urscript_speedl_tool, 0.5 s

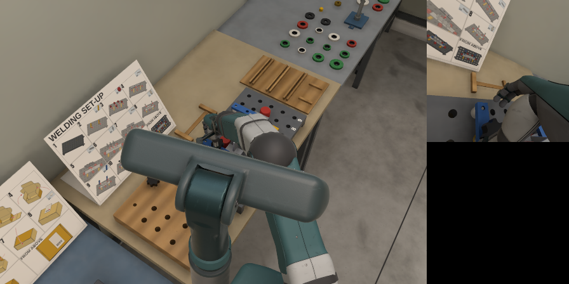R -4 1116 850, 0 100 0, -28 0 96, 68, tips 13 1 124, 24 85 126, 6 84 126. Base. Camera 2050, 0 80 60, 100 0 0

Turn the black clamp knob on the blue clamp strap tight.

speedl(in_tool([-0.034, 0.052, 0.001, 0.00, 0.00, 0.05]), a=5)
rq_move(103)
set_thumb([0.003, 0.013, 0.001])
set_index([0.000, 0.000, 0.000])
set_middle([0.000, 0.000, 0.000])
set_base([-0.001, 0.000, 0.004])
